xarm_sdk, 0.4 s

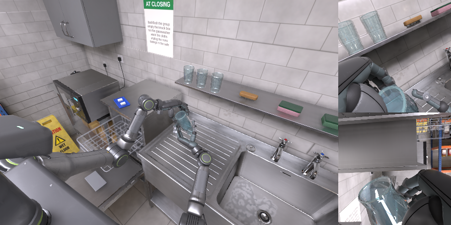R 798 19 268, 66 39 65, -11 90 -43, 87, tips 18 4 148, 25 110 149, 4 109 149, -15 107 144, -33 106 130. L 778 41 329, 26 -39 -88, -83 38 -41, 63, tips 18 -15 148, 25 -94 149, 5 -98 149, -15 -90 144, -33 -92 130. Camera 95 -263 913, 70 40 -59, 49 -87 -1
right.set_servo_cartesian([797.9, 19.3, 268.4, -33.4, 39.4, -15.6])
right.set_gripper_position(649)
right.move_thumb(17.8, 4.4, 148.0)
right.move_index(25.1, 109.7, 149.2)
right.move_middle(4.3, 109.2, 149.2)
right.move_ring(-15.2, 106.7, 144.4)
right.move_little(-32.7, 106.2, 129.8)
left.set_servo_cartesian([777.7, 41.4, 329.1, -154.8, -12.8, -120.7])
left.set_gripper_position(470)
left.move_thumb(17.8, -15.2, 148.0)
left.move_index(24.9, -94.4, 149.2)
left.move_middle(4.6, -97.9, 149.1)
left.move_ring(-14.8, -89.9, 144.2)
left.move_little(-32.6, -91.9, 130.0)

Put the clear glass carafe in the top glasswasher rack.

right.set_servo_cartesian([789.3, 16.6, 265.9, -33.5, 39.4, -15.7])
right.set_gripper_position(659)
right.move_thumb(17.7, 2.5, 148.0)
right.move_index(25.1, 109.0, 149.2)
right.move_middle(4.3, 109.6, 149.1)
right.move_ring(-15.2, 109.0, 144.3)
right.move_little(-32.4, 111.5, 128.7)
left.set_servo_cartesian([781.9, 43.8, 331.5, -154.7, -12.8, -120.8])
left.set_gripper_position(362)
left.move_thumb(19.2, -43.4, 142.9)
left.move_index(24.2, -76.3, 146.3)
left.move_middle(5.2, -88.4, 147.8)
left.move_ring(-14.7, -87.1, 143.7)
left.move_little(-32.7, -91.7, 130.0)
